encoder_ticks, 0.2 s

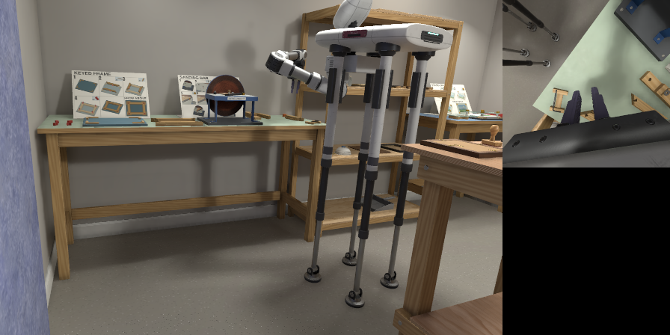R joints -61 109 66 126 62 105 162, 571 -14 1019, -2 14 -99, 79 60 7, 20. Torso joints 568. Base. Camera -1113 1621 1111, 76 -60 -25, -61 -79 5
1352,3286,2796,3482,2755,3247,3891,20,568,0,0,2048

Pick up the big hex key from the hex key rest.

1451,3285,2827,3535,2746,3216,3888,20,568,0,0,2048
